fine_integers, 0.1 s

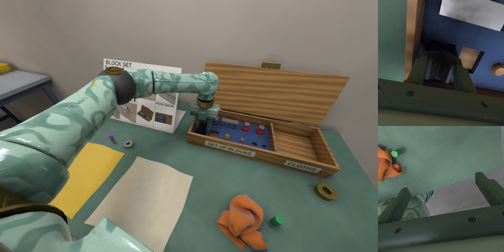R 298 -285 1107, 0 0 -100, 0 -100 0, 110. L 593 177 914, -1 0 -100, 14 -99 0, 40. Base. Head 26 43. Camera 154 36 1346, 66 32 -68, 43 -90 0
29807,-28524,110714,31415,-9,-24,11000,59346,17703,91429,-31321,-2169,227,3981,0,0,0,4486,7498

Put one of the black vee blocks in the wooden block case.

29752,-28518,110732,31415,-9,-9,11000,59306,17653,91372,-31318,-2169,222,2979,-9,14,3,4463,7494
